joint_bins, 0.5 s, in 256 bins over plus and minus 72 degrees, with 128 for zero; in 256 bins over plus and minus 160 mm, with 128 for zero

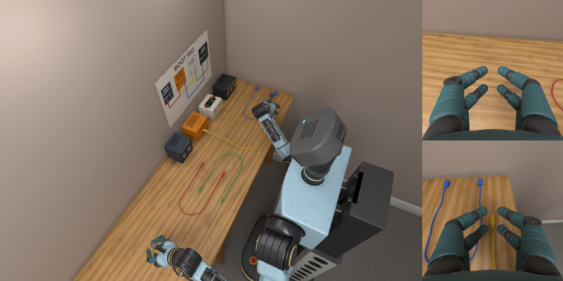R joints 4 0 27 116 -48 -91 141, 353 -555 897, -4 -80 -61, -100 5 0, 16, tips 19 -16 131, 19 16 131, -19 16 131, -19 -16 131. L joints -18 33 26 133 34 -69 101, 472 396 954, 79 6 -62, 8 -100 0, 16, tips 19 16 131, 19 -16 131, -19 -16 131, -19 16 131. Torso joints 686. Base. Camera 103 440 1945, 35 -48 -80, -87 -49 -8

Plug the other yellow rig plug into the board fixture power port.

125 128 126 126 124 133 134 38 128 128 128 128 128 128 128 128 128 128 128 128 128 128 128 128 128 128 128 36 128 128 128 128 128 128 128 128 128 128 128 128 128 128 128 128
